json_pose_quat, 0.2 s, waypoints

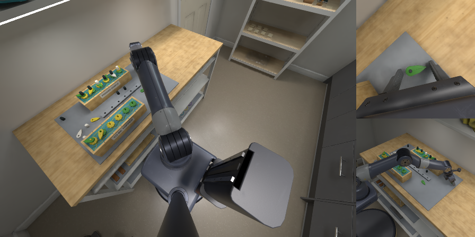R 705 -402 24, 40 -21 -89, -46 -89 0, 71. Base. Camera -21 99 674, 27 -39 -88, -82 -57 0
{"arm": {"position": [0.705, -0.402, 0.024], "rotation": [0.057, 0.945, -0.231, 0.227], "gripper": 0.071}, "base": [0.000, 0.000, 0.000]}

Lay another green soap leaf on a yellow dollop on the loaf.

{"arm": {"position": [0.705, -0.403, 0.024], "rotation": [0.054, 0.945, -0.231, 0.225], "gripper": 0.052}, "base": [0.000, 0.000, -0.001]}
